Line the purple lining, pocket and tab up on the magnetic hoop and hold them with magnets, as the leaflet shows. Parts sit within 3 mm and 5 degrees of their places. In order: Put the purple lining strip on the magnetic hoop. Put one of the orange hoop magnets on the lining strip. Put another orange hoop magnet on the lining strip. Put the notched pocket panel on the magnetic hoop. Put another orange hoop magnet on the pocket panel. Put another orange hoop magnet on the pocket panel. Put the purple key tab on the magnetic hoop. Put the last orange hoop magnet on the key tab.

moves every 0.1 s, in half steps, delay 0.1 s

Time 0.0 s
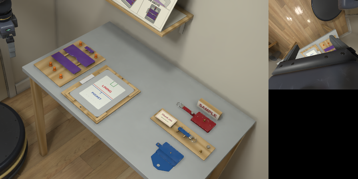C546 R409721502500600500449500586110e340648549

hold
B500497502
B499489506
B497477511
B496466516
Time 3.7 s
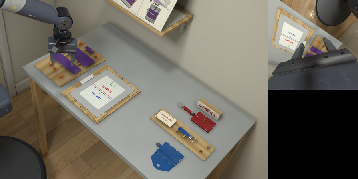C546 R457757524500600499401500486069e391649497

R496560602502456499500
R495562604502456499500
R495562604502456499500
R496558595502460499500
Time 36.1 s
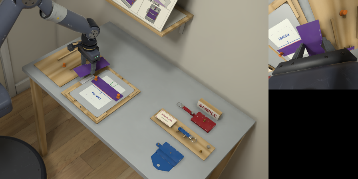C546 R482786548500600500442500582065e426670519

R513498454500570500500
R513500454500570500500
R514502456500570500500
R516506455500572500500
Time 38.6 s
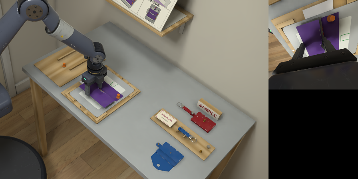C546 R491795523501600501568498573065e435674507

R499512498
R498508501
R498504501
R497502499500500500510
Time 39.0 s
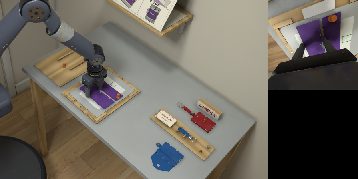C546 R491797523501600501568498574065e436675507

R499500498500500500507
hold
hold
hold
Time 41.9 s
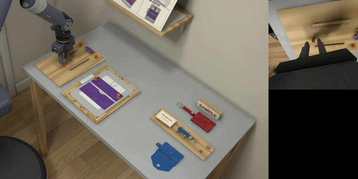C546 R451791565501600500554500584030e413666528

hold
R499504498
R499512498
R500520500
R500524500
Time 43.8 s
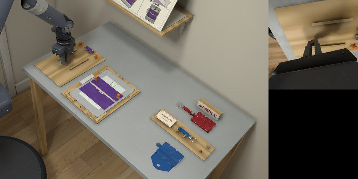C546 R453792564501600501554499584011e414667528

R555468435
R567482425
R568492422
R564500428
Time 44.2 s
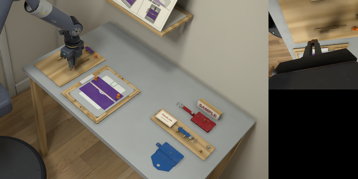C546 R465786550500600501554499584011e416664519

R556506437
R549512443
R540514454
R528518468
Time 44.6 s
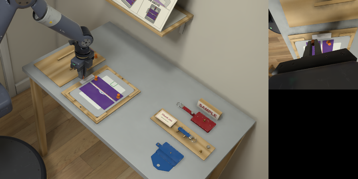C546 R477788536500600501554499584011e423666513

R520522477
R510518486
R503512495
R499508498500500500500
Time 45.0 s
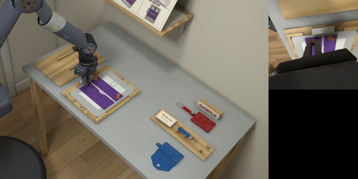C546 R481792532501600501554499584011e428669511

R497506499
hold
R500500500
hold
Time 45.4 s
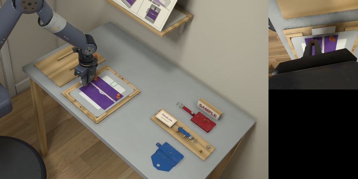C546 R481793532501600501554499584011e429670512

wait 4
R497500499
R497504499
R497506499
R498506501
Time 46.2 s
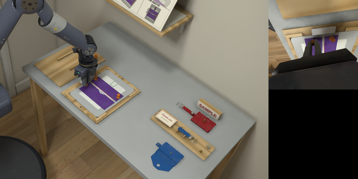C546 R481794532501600501554499584011e429670512

R498504501
R499502498
R499502498
R499500498500500500513
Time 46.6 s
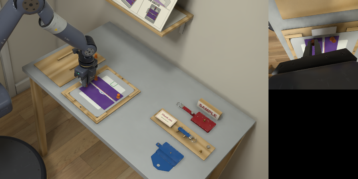C546 R481795532501600501554499584011e430671512

R498500501
hold
hold
R499498498
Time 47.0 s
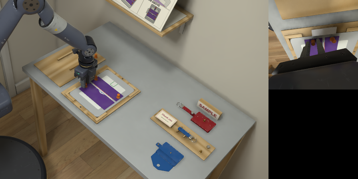C546 R481795532500600500554499584024e430671512

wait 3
R500490500
R500478506
R501466525500498500500
R507462548500496500506
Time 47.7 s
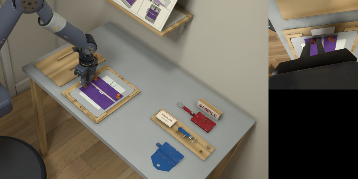C546 R481792533500600500554499584024e429670512

R512468578500492500500
R514480598500490500500
R516490612500488500500
R516496614500488500500
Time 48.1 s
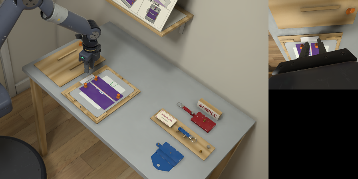C546 R484786552500600500549500587030e427671519

R517500608502488499500
R514502598502490499500
R511506584502492499500
R511508570500492500500
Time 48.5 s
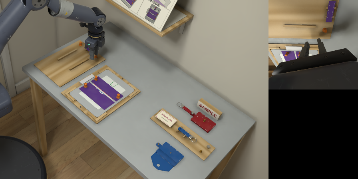C546 R487786575500600500541500591030e429680531

R507512550
R505516538502498499500
R504514520502498499500
R500512508
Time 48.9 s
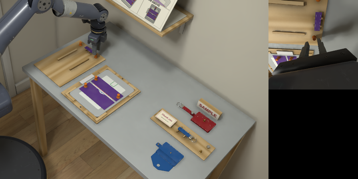C546 R489790585500600500538500592030e432688538

R499508503
R500506500
hold
hold
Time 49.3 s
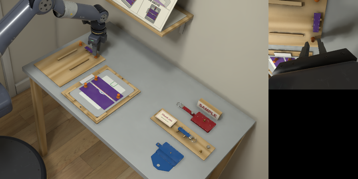C546 R489791586500600500538500593030e432690539

hold
R497504499
R497512499
R497520499
R497522499
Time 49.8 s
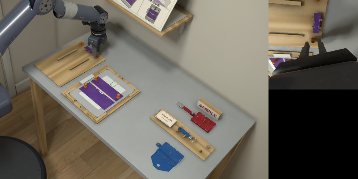C546 R489793586500600500538500593030e433691539

R499518498
R499510498500500500470
R499504498
R499502498
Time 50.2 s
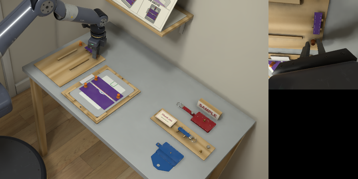C546 R489797586500600500538500593022e434693540

hold
hold
R499488498
R499476496
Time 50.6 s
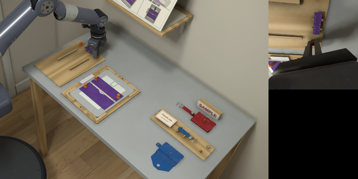C546 R489796586500600500538500593011e433692540

R502460480502498499500
R508450460500494500500
R519456427500486500500
R527470397500480500500
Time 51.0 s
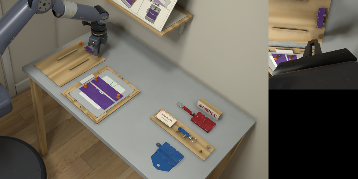C546 R490788580501600501534499594011e432687537

R529484384500478500500
R528492380500476500500
R529498382500478500500
R530500380498478501500
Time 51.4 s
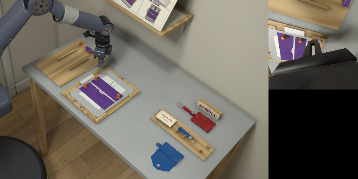C546 R497786555500600501518499598011e434680523

R529498378497476499500
R527498383499478498500
R528500387500478500500
R526504396500480500500
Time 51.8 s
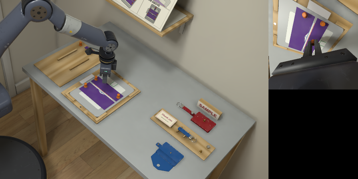C546 R503786529500600501501499600011e437677510

R521508412500484500500
R516512428498486501500
R513518446497490499500
R509522462499494498500
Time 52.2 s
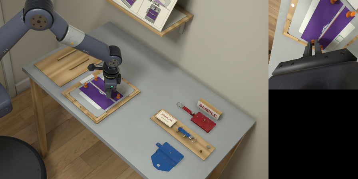C546 R508788511500600501488499599011e440678501

R506520477
R501514491
R499508498
R498504501
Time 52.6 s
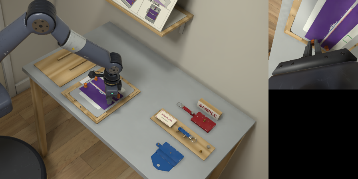C546 R509792506500600501487499599011e442680498

R498502501
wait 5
R498498501
hold
hold
hold
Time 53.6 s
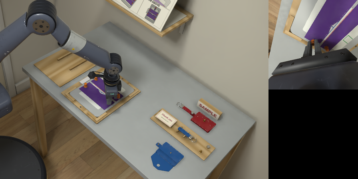C546 R509793507501600501487499599011e443681498

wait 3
R497502499
R496504499
R496506499
R497506499
R500506500
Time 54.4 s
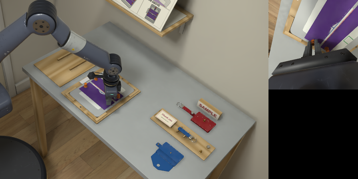C546 R508794507501600501487499599011e443681498

R500504500
hold
R497500499500500500513
hold
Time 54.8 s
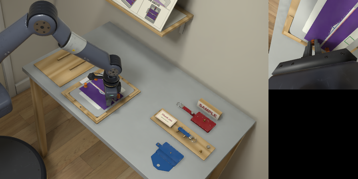C546 R509795507501600501487499599011e444682498

hold
hold
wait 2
R499490503
R496478508
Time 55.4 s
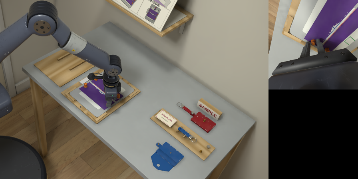C546 R508795506500600501487499599024e444682498

R489466524500496500500
R481462548500492500540
R474468577499486498540
R467478598500480500540
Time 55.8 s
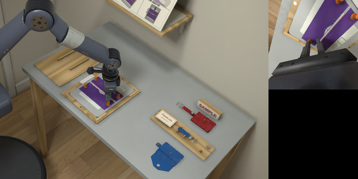C546 R506789512500600501484499599025e440678501

R464488607500476500532
R462494614500474500500
R460498615500474500500
R463500612500474500500
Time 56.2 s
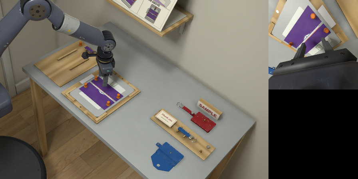C546 R499786536501600500467500594061e435676513

R463500612500474500500
R463498612501474502500
R461498612503474501500
R463500610502474499500
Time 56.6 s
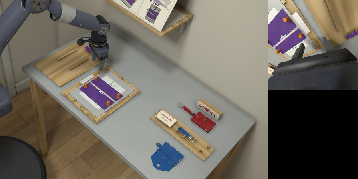C546 R491786561500600499449501586066e431678525

R463500605502476499500
R468504594500478500500
R474506579500482500500
R478510565502486499500
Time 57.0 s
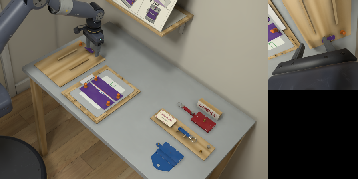C546 R484786584501600500434501575066e428683537

R482514551502490499500
R488516535500494500500
R491516519500496500500
R496512508
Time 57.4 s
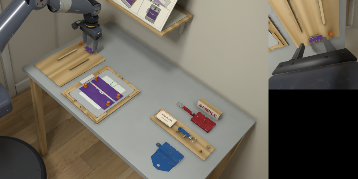C546 R480790596501600500428501569066e427689544

R498510501
R500506500
hold
hold
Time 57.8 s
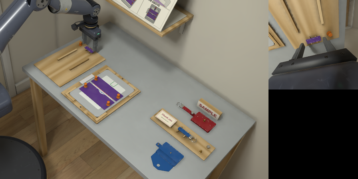C546 R480792597501600500427501569066e427691545

hold
hold
hold
R501498496
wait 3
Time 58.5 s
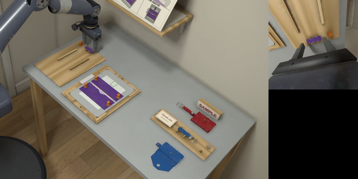C546 R480792597501600500427501569066e428691545

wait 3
R497504499
R497512499
R496518501503498501500
R498520501
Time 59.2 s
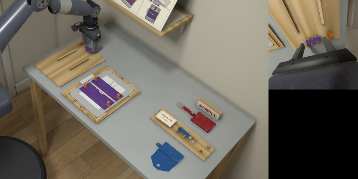C546 R480794597501600500427501569066e428691545

R499516498
R499510498
R499504498
R499502498
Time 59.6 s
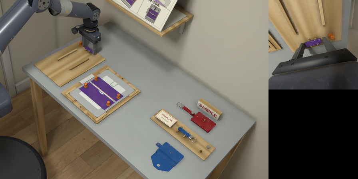C546 R479797597500600501427500568066e429693546

R499500498500500500460
R499498498500500500460
R500498500500500500460
R498498501500500500460
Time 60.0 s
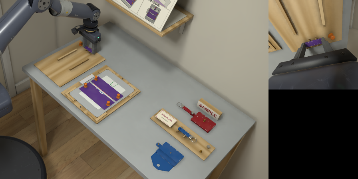C546 R479798597500600501427500568056e429693546

R497498499500500500490
R499498498500500500490
R499498498500500500490
R499500498
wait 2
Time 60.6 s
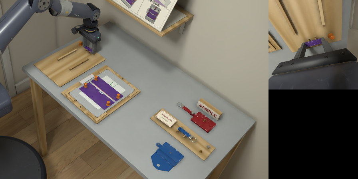C546 R479798597500600501427500568055e429693546

hold
R499488498
R501478496
R507462487500508500500
R517452474500518500500
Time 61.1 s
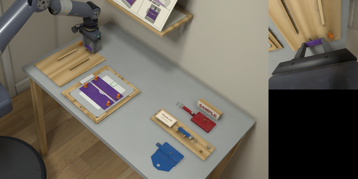C546 R480795597500600501427500569055e428692546

R533458450500538500500
R547468429500558500500
R553482421500566500500
R554490418500568500500
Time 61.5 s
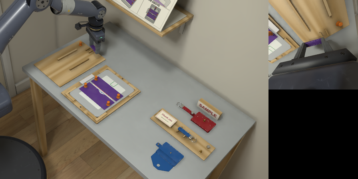C546 R488786585500600501454499589055e430687539

R554496418500568500500
R554496418500568500500
R554498418498568501500
R556500418498568501500
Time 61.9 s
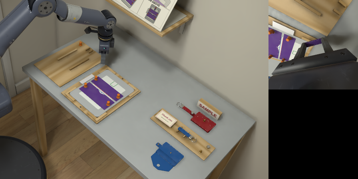C546 R500786567500600501505499600055e436685530

R553504421500566500500
R547506427500562500500
R541510437499554498500
R536516447499544498500
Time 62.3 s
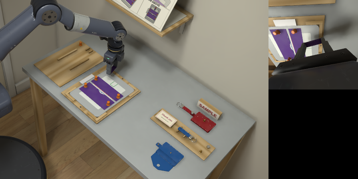C546 R511787551500600501551500586055e442688521

R527520460500530500500
R516522472500518500500
R508518485
R502514493
